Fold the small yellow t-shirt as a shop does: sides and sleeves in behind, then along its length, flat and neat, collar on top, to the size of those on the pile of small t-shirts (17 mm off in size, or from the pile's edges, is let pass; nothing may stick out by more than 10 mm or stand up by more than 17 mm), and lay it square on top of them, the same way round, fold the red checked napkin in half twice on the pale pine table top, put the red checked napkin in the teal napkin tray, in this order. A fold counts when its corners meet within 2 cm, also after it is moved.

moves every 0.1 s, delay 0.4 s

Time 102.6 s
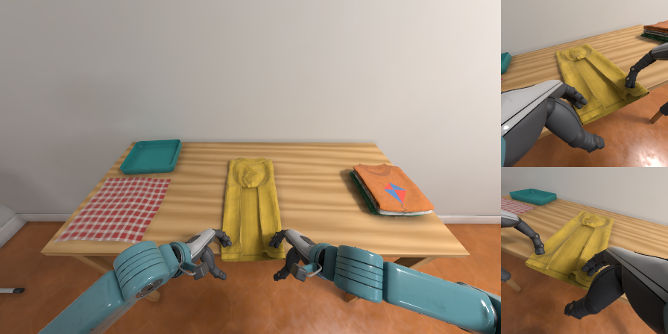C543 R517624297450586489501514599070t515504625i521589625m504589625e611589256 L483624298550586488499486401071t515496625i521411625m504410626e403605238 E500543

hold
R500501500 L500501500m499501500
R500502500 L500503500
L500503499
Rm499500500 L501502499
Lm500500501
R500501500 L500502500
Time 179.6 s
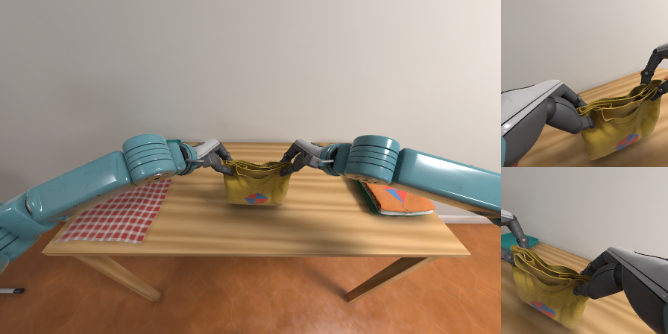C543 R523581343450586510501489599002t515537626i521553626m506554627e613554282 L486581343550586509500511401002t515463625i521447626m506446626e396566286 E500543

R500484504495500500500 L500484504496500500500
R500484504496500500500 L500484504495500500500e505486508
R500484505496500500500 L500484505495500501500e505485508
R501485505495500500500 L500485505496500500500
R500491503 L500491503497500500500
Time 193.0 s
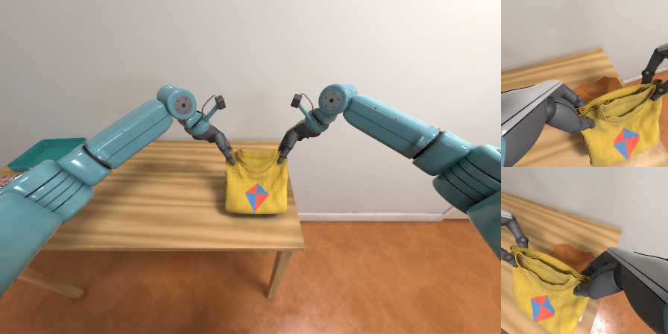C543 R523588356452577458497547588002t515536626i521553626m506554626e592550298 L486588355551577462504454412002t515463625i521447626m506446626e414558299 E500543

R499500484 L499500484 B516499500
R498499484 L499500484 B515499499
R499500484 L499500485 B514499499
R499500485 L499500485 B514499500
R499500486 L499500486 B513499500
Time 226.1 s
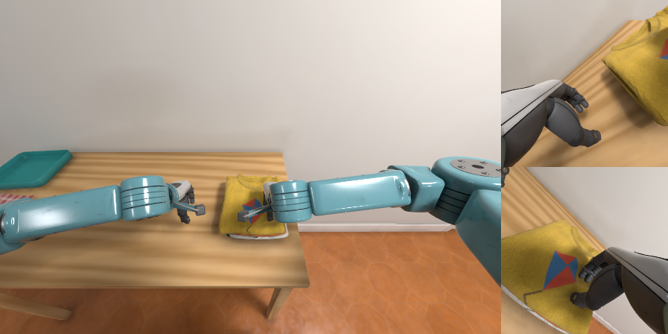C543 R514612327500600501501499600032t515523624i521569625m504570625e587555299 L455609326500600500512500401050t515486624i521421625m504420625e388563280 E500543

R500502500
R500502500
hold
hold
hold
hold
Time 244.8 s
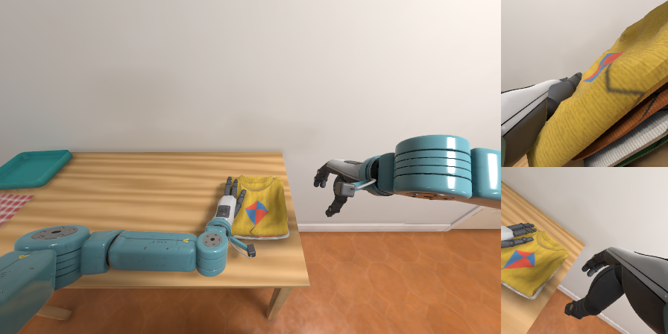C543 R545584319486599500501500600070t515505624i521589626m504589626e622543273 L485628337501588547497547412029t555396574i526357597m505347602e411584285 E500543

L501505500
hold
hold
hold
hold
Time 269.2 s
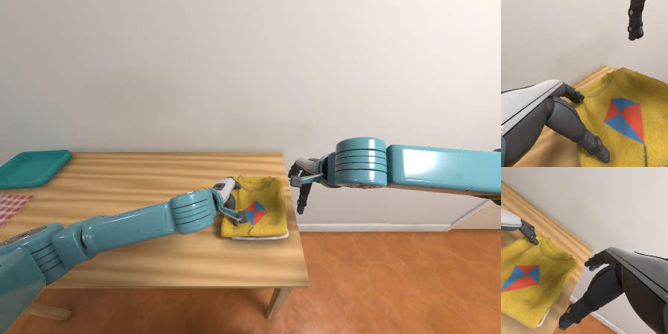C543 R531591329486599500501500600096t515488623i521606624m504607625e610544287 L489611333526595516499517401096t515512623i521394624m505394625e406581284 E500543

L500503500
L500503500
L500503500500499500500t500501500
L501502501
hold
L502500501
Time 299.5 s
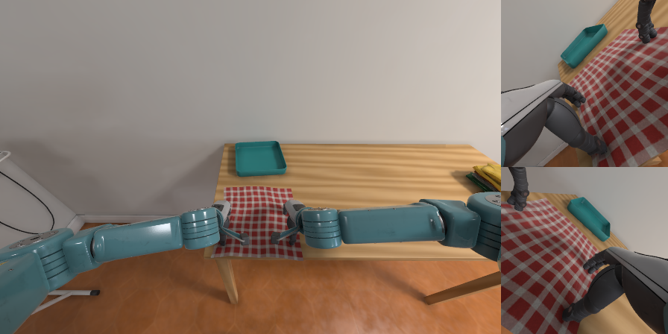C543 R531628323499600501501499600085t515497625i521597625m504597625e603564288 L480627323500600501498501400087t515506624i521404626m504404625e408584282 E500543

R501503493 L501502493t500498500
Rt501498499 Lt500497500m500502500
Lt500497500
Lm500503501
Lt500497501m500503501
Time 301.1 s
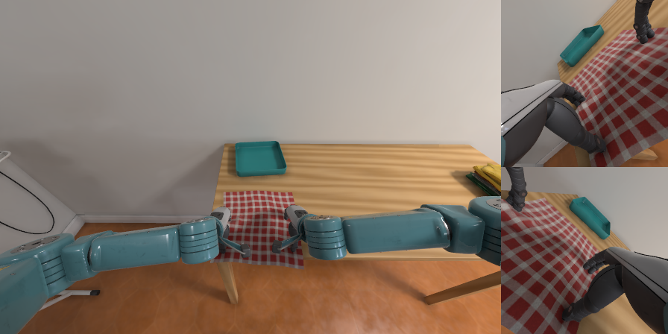C543 R531628319499600501501499600085t515497625i521597625m504597625e603565287 L481627317500600501498501400082t515501625i521404626m504405625e407585281 E500543

R500502499 Lt500502500
L500502500t500502500m500499500
hold
hold
hold
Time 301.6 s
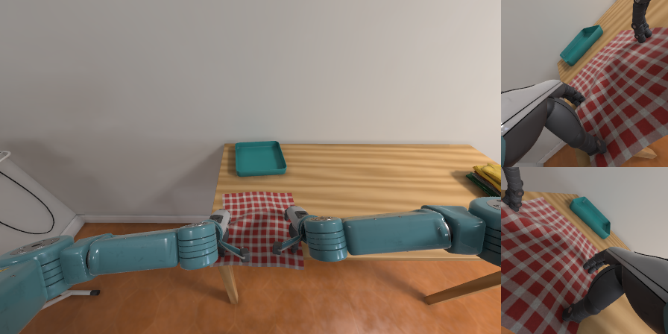C543 R531628318499600501501499600085t515497624i521597625m504597625e603565287 L481627315500600502498502400084t515503624i521404626m504404625e407586280 E500543

hold
R500498500t501499500 L500498500m500499500
R500494500 L500494500
R500491500 L500491500
R501491499501500500500t500501500 L500491499501500500500t500499500
R501492495505500503500 L498492497505500497500
R502494491510499506500 L497494494510501494500
R502495488513498508500 L496496491512502492500
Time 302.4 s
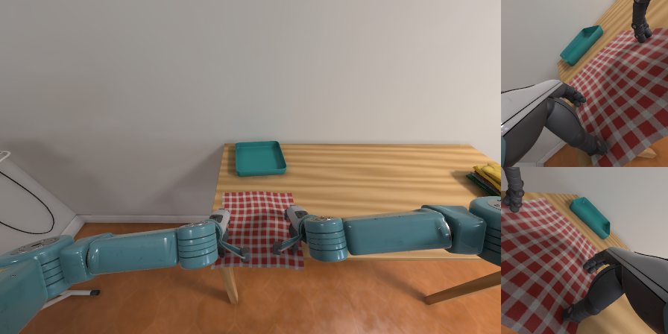C543 R531626318499600501501499600086t516496624i521597625m504597625e604564287 L481626315500600501498501400086t515504624i521404626m504403625e407585281 E500543

R502496487513498508500 L497496490513502491500
R502496488513498508500 L497496491513502491500
R502496488513498508500e513506483 L497496491513502491500
R502496488513498509500 L496496491513502492500
R502496488513498509500 L496496491513502492500e483499482
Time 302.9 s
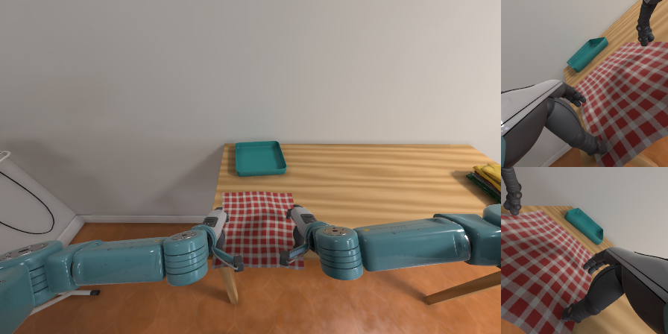C543 R532622315491598516500484599085t516497624i521597625m504597625e609567280 L480622313509598515497516401085t515503624i521404626m504403625e400586275 E500543

R502496488513498508500 L497497491513502492500
R502497488513498508500 L497497492512502491500
R502500488512497507500 L497500490512503492500
R502504488512496506500 L497504488512504494500
R501506487512495506500 L497506487512505494500
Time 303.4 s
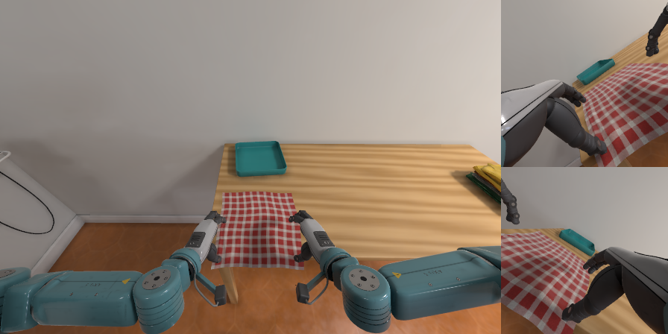C543 R532620309476589537501461592085t516497624i521597625m504597625e616571270 L479620309525589537498539408085t515503624i521404626m504403625e392587264 E500543

R501506487512495506500 L497506488512505494500
R501506488512496506500e500507491 L497506488512504494500
R501506488512496505500e498507494 L498507487512504494500
R500506488512495505500 L498507488512505494500
R500507488512496505500 L498507488512504495500
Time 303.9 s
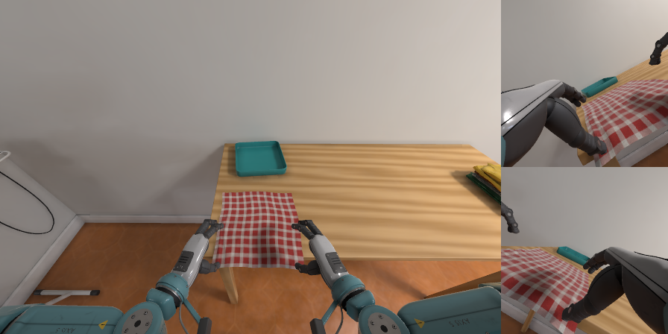C543 R533620303463576554501442582085t516497624i521597625m504597625e619575261 L478620304539576553499558419085t515503624i521404626m504403625e386587254 E500543

R500511490511497504500 L498511490511503497500
R500515493510499502500 L500515493510501499500
R500518495510500500500 L500518495510500500500e511511501
R500518495509500499500 L500517496509500500500e511511502
R500511497506500500500 L500510497
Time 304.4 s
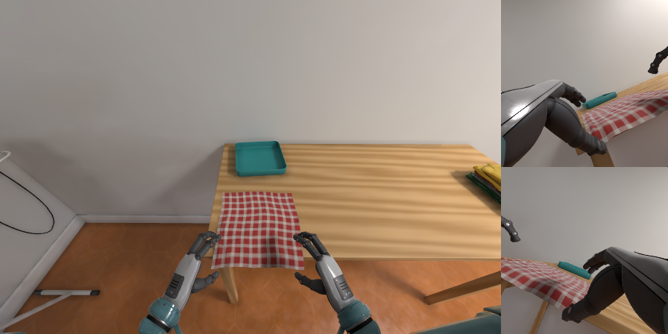C543 R532623297452559565501426567085t516497624i521597625m504597625e618580258 L477623298549559564499574433085t515503624i521404626m504403625e385588248 E500543

R500504499502500500500 L500504499502500500500
hold
hold
L500500500
R500500502t499507500i500493500m500494500 L500500501t500494500i500504500m500506500
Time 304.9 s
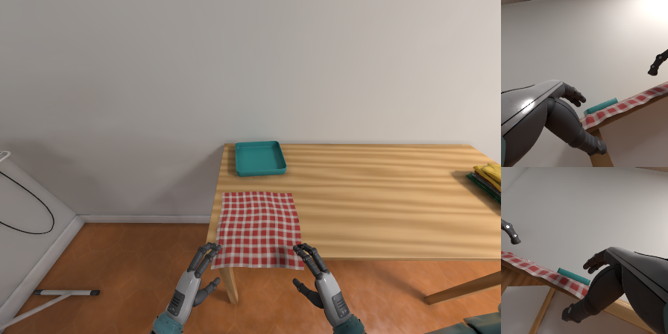C543 R532630295451548573501417556085t516497624i521597625m504597625e613586258 L477630296550549571499583444085t515503624i521404626m504403625e389592248 E500543

R500501504t499512500i500488500m500488500 L500501504t500488500i500510500m500511500
R501501506t500506501i500496501m500498500 L501501506i500510500m500511500
R501501507t501518500i500489501m500494500 L501501507t500496500i500501500m500501500
R501502507t500503500i500496500 L501501507t501484500i500509500m500505500
R500502507t500509500i500494500 L500501507t500498500i500503500m500502500
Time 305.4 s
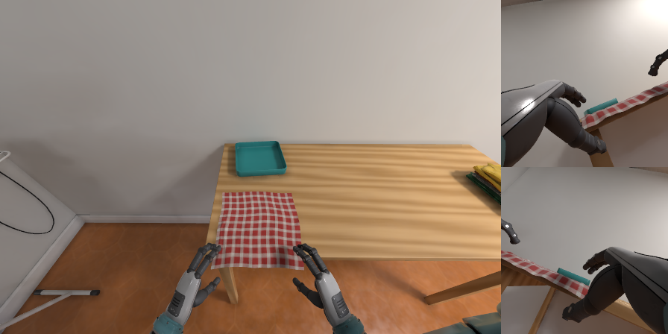C543 R532630296451549572501417556069t515505624i521588625m504589625e613586258 L477630297550549572499583444070t515495624i521410626m504411625e389592248 E500543

R500501507t501522496i500485498m500489499 L500502506t500490500i500506500m500505500
R500501506t500497500i500501500m500499500 L501502506499500499500t499506500i500499500m500501500
R501501506 L501501506t500505500
R501501506 L500501506m500499500
R500500506 L500500505
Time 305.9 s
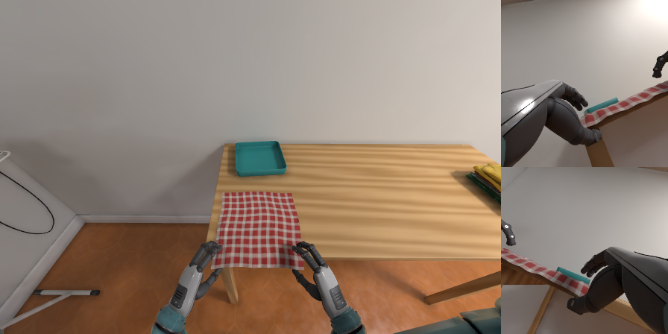C543 R533631300451549572501417556040t516524624i521576625m505581625e613585259 L477631300550549571499583444053t515485625i521417626m504416625e390593250 E500543

R500498504 L500498503500501500500
R500496502 L500496502
R500495501 L500495501
R500496500 L500495501
R500496500e501497503 L500496501
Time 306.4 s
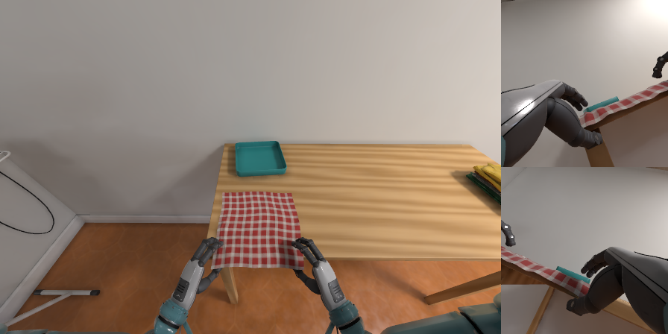C543 R533631302451549572501417556059t515510625i521584626m504585625e613585260 L477631303551549571500582443060t515491625i521416626m504416625e390592251 E500543

R500496500 L500496500
R500496500 L500496500
R501496499 L500496500
R500496499 L500496500
R500496500 L500496499
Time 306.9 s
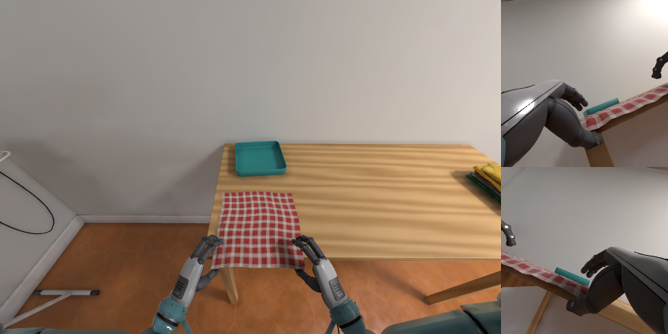C543 R533629302451549572501417556059t515510625i521584626m504585625e613583261 L477629303551549571500582443060t515491625i521416626m504416625e389591251 E500543

R500496500 L500496499
R500496500 L500496499
R500496499 L500496500
R500496499 L500496500
R500496500 L500496500
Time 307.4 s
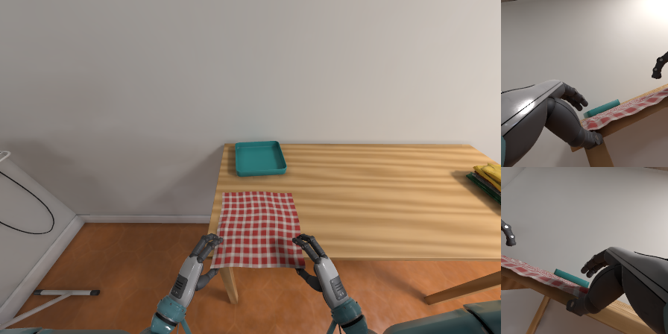C543 R533626302451549572501417556059t515510625i521584626m504585625e614582260 L477626303551549571500582443060t515491625i521416626m504416625e388591251 E500543

R500497500
L500499500
hold
hold
hold
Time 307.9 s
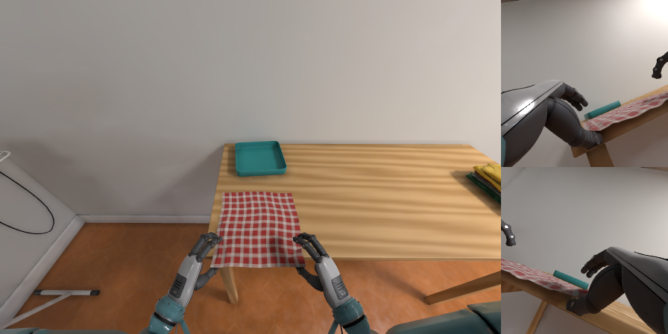C543 R533624302451549572501417556059t515510625i521584626m504585625e615581260 L477625303551549571500582443060t515491625i521416626m504416625e388590251 E500543

R500501499t500505500i500496500m500495500 L500501498t500495500i500503500m500505500
R499502498500499500500 L500501498501500501500
R499502498m500495500 L500501498t500495500i500503500m500505500
R500502498t500504500i500495500m500495500 L500501498t500496500i500505500m500505500
R500501498t500504500i500494500m500495500 L500502498t500496500m500505500
R500501498t500504500m500495500 L500502498t500496500i500506500m500505500
R500501498t500504500i500493500m500495500 Lt500496500i500506500m500505500
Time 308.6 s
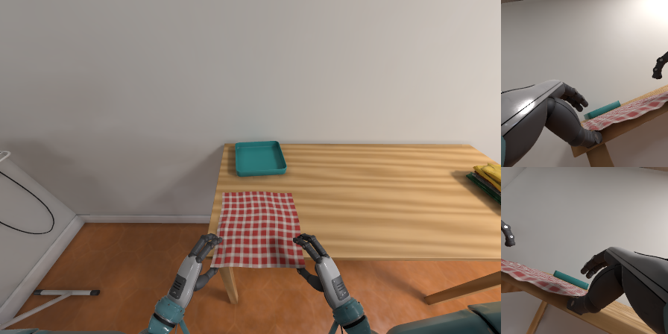C543 R533625301451549572500417556051t515514625i521580626m505580625e615582260 L477625302551548571499583444052t515486625i521419626m504420625e388590250 E500543

R500502498t500504500i500493500m500495500 L500501499t500496500i500507500m500505500
Rt500505500i500493500m500495500 L500501498t500496500i500507500m500505500
R500501499t500505499i500493499m500495500 L500501498t500495500i500507500m500505500
R500501499t500505499i500493499m500495500 L500501498t499495500i500507500m500505500
R500502498t500505500i500494500m499495500 Lt499495500i500507500m500505500
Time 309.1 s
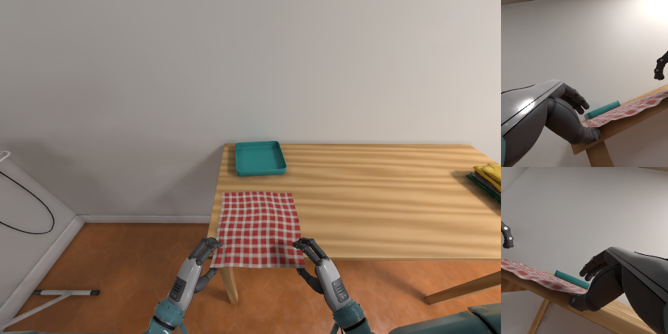C543 R533626300450549572500417556039t515519625i521572626m505573625e615582259 L477626301551549571499583444040t516481625i521427626m504427625e388590250 E500543

Ri500496500m499495500 L500502499t500495500i501507500m500505500
R500501499t500503500i500496500m500495500 L500502498t500494500i501507500m500505500
R500501499t499504500i500495500m500495500 Lt500494500i500507499m500505500
R500501498t499505500i500495500m500495500 L500501499t500494500i500508499m500505500
R500501498i500495500m500495500 L500501499t500494500i500507500m500505500
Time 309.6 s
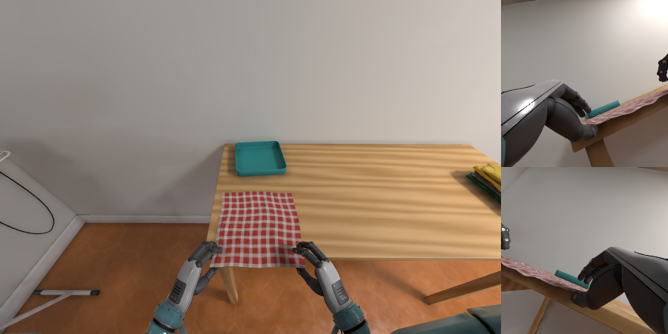C543 R533626300450549572500417556023t516526624i521562625m504565625e615583259 L477626300551549571499583444024t515475625i521437626m504435625e388591250 E500543

R500502499t500505500i500494500m500495500 L500502498t500494500i500505500m500505500
R500502499t500505500i500495500m500495500 Lt500494500i500506499m500505500
R500501499t500505500i500494499m500495500 L500501499t500494500m500505500
R500501499t500505500i500494499m500495500 L500501499t500494500i500504499m500506500
R500501499t500505500m500495500 Lt500492500m500506500
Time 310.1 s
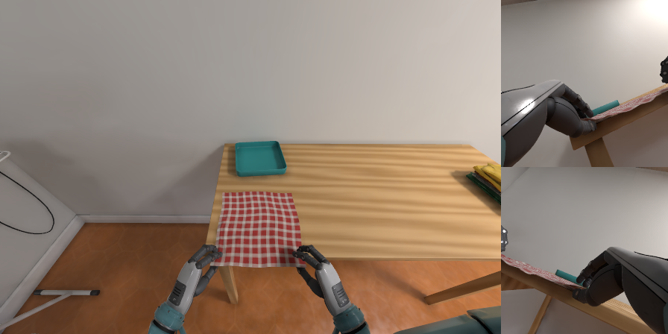C543 R533627299451549572500417556010t515532624i521555626m504558625e615583259 L477627300551548571499583444006t515466625i521448626m504442626e388591249 E500543

Rt500506500m500494500 L500501500t500491499m500506500
Rt500507499 Li499503499m500502499
Rt501510497i499494498m501496498 Lt502480493i498513495m501508496
Rt502525490i498484493m501490494 Lt504465485i496522489m501512493
Rt504537481i497475487m501486491 Lt506455477i495528485m501516491
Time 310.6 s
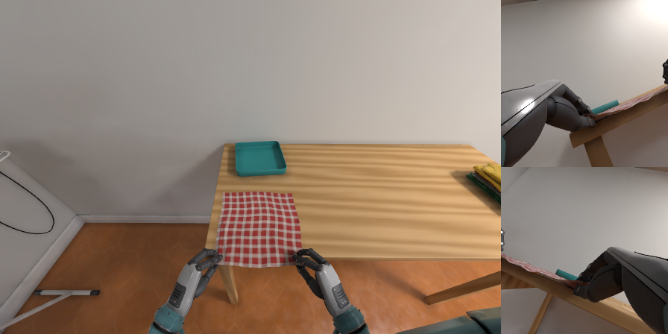C543 R533628299450549572500417556000t515536625i521550625m504551626e614583259 L477627299551549571499583444000t514461626i522450626m504450626e388591249 E500543

Rt505541478i496473485m501484491 Li494526485
Rt505537479m501486492
hold
hold
hold
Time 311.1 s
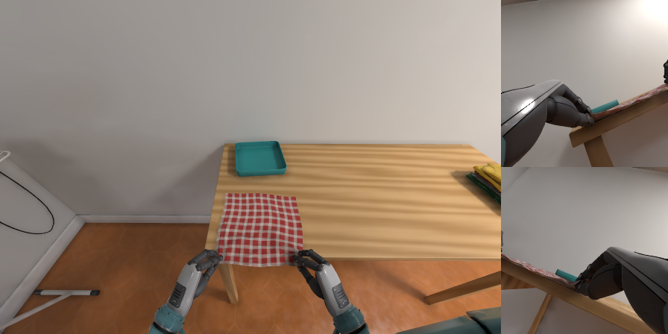C543 R533628299450549572500417556000t515542624i522548625m505549626e614583259 L477628299551548571499583444000t514458626i522451625m505453625e388591249 E500543

hold
hold
hold
Rm501485491
hold
Rt506536479
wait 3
Rt506536480
hold
R500497501499500500500 L500497501499499500500t506459478
R500493503497501500500 L501492504497499500500t505463482i496524488m501510494
R501490505496501500500 L501489506495500499500t505462481i495524487m501511494
R501489505495501500500 L501488506495500499500i496525487m501510494
R501489507493500500500e507488504 L500489508493500500500t505461480i496526486e494491507
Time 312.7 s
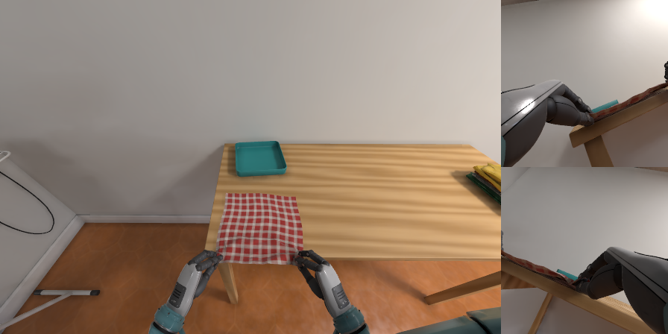C543 R533627299451549572500418557000t514543624i522548625m504549626e615583259 L477627299550549571499583444000t515457626i522450625m505454625e388591249 E500543

R501490510490501501500e507486505 L500488511490501500500t505460479
R501490512489501501500 L501488514489501500500m501510493
R501490512488501500500 L501488515488501500500t506459478i496527485
R501490512488501500500 L502488514488501500500m501511493
R501490512487501500500 L501488513487501500500t505458477i495528484
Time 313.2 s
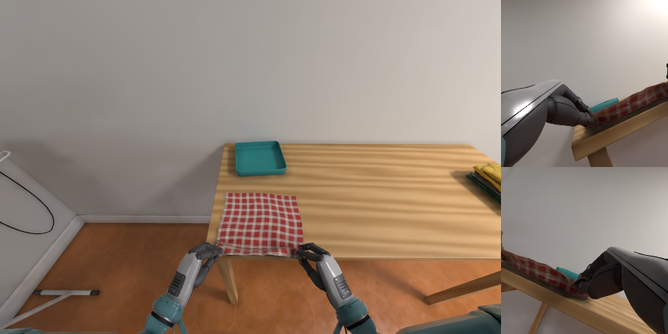C543 R533622302451558565502426567000t514543624i522549625m504549626e618577260 L478621304551558563499574433000t515457625i522450626m504455625e385587251 E500543

R501490511487501501500 L501489513487501501500
R501490511487501501500 L501489513487501501500
R501491511487501500500 L501490513487500500500
R501491512487500500500 L501489513487500500500
R501491511487500501500e504480508 L501490513486501501500
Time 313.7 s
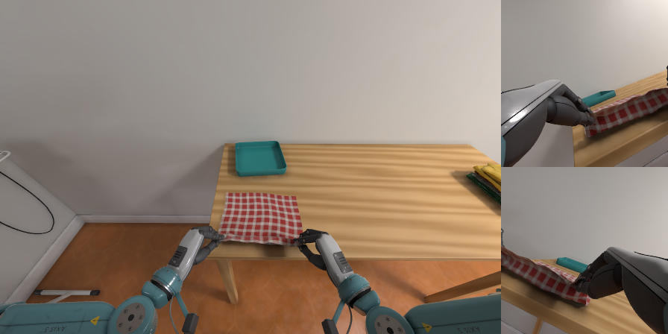C543 R534618308452570553503441581000t514543624i522549625m504549627e622569261 L478616310551570549498559419000t515457625i522450626m504455625e382581257 E500543

R502491511486501501500 L501490513486501501500
R502493512485501500500 L501491514486500500500t505459477e501480520
R501495513485501500500 L501493515485500500500
R501496513484501500500 L501495515484501501500
R501496513484501501500 L501496515483501501500
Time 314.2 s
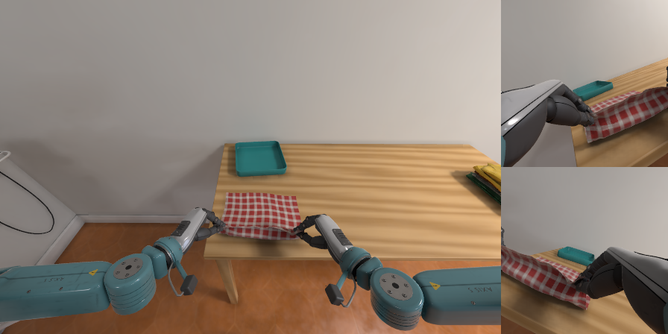C543 R534613313452581533505465593000t515544624i522549625m504549626e625560264 L479610316551581528496535407000t515457625i522450626m504455625e382573265 E500543

R501496513484501501500 L501496515483501501500
R501497513484501501500 L501496515484501501500
R502499513484500500500 L501498515484500501500
R502503513484500500500 L501503515485500501500
R501506512485500501500 L502506515485500501500
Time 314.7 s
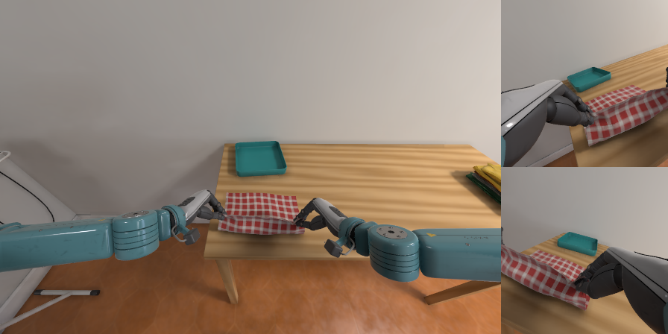C543 R535611319451586510506492599000t515544624i522549625m504549626e624551269 L480608324550586503494508400000t515456625i523450626m504455625e384563275 E500543

R501507513485501501500e491485515 L501508515486500501500
R502506513485501501500 L501507515486500501500
R502506513485500500500 L501507515485500501500
R501506513485500500500 L501508515485500501500e516493516
R501507513486500501500 L501508515486499501500
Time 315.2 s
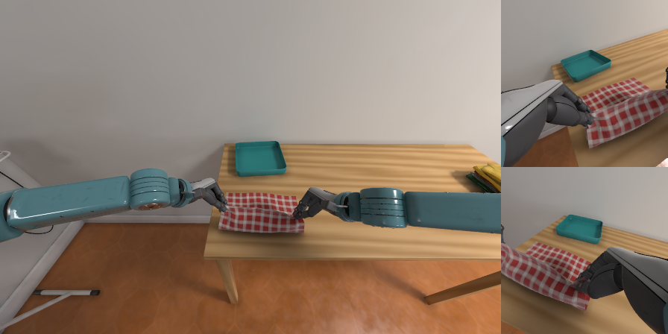C543 R535612325449585489506517598000t514544624i522549625m504549626e620543276 L480610330549586482494483402000t515456625i523450626m504455625e389557283 E500543

R501507513487500501500 L501508515487499501500
R501507512488500501500 L501509514488500501500
R501507512489501500500 L501509514489500501500
R501508512489501500500 L501510514490500501500
R501508513489500501500 L501510514490499501500
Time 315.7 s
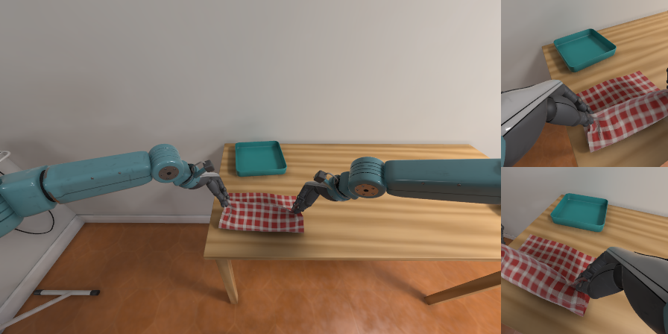C543 R536615331448579468506541591000t514544624i522549625m504549626e614539284 L481613337548579461495458409000t515456625i523450626m504455625e397555291 E500543

R501508513489500501500 L501510514490499501500
R500508512489500500500 L501510514490500501500
R500508512490500500500 L501509514490500501500
R500506509493500500500 L501507510493500500500
L500503504497500500500
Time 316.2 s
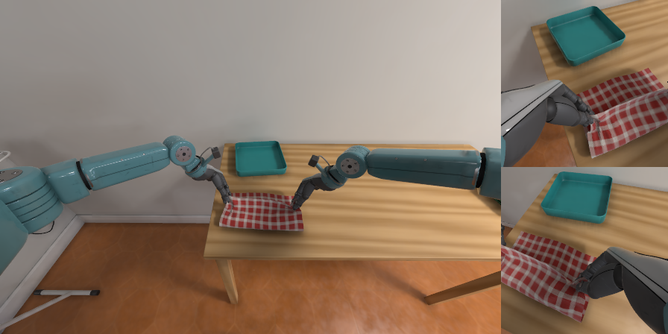C543 R536619337447570453506559581000t514544623i522550625m504549626e607543290 L481618344547570446496441419000t515455625i523449626m504455625e408558297 E500543

R500500500499500500500
hold
hold
hold
R500501502499500500500 L500501503498500500500
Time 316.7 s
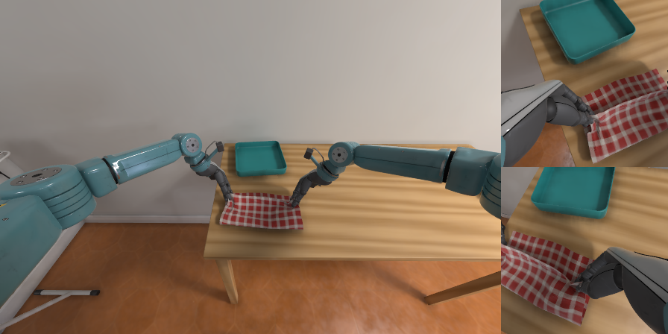C543 R536621340447565445505567574000t514544623i522550625m504549626e601546293 L482621347546565439495433426000t515455625i523449626m504455625e416559300 E500543

R501502505498500501500 L500502505497500500500
R501504507497500501500 L500503506497500500500
R500503506 L500503507498500501500
R500503505498500500500 L500503507498500501500
R500503506497500500500 L500503507498500500500
R500503506 L500504505497499500500
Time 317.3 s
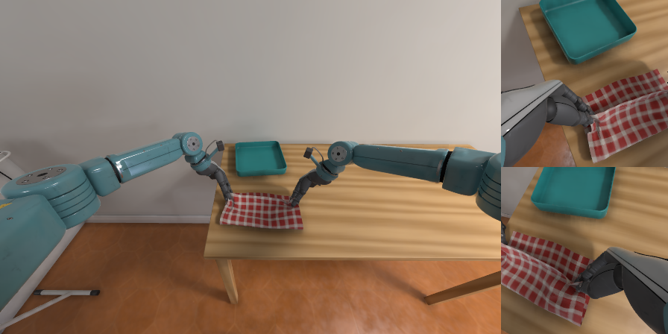C543 R537622341446563444504568573000t514544623i522550625m504549626e599548294 L482621349546563438495432427000t515455625i523449626m504455625e420560300 E500543

R500503505498500500500 L500504504497499500500
R500504504498500500500 L500504504498500500500
R500504503497500500500 L500504504498500501500
R500504503497500500500 L500504504498500501500
R501503504498500500500 L500503504498500500500
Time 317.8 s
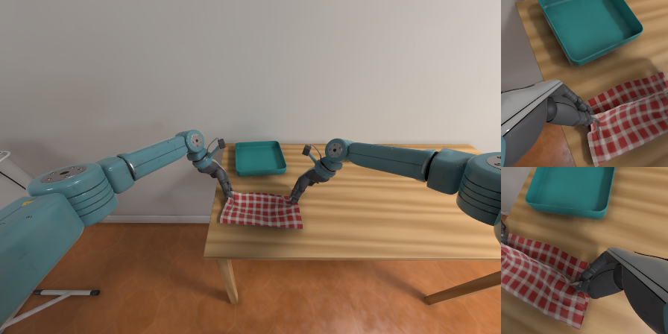C543 R536623344446561442504571570000t514544623i522550625m504549626e595550296 L482623352546560435496428430000t515455625i523449626m504455625e427561302 E500543

hold
L500501500499500500500
hold
L500500500
hold
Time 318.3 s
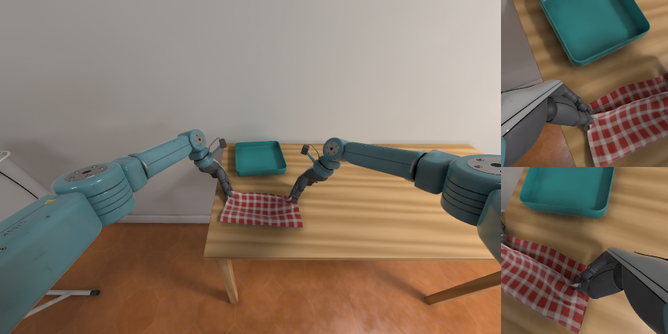C543 R537625346446558439504574567000t514544623i522550625m504549626e592553297 L482625354546558433496426433000t515455625i523449626m504455625e435561303 E500543

hold
Rt505531483i496476487m502488492 L500499500t505465482i495525487m501509494
R500499501t503513493i498491495m501499496 Lt502484492i497510494m500496499
Rt501492500i500509500m501514500 L500498501501500500500t500509499i499493499m500485500
R499498501t501483501i501514500m501514500 Lt501516500i500486501m500478503
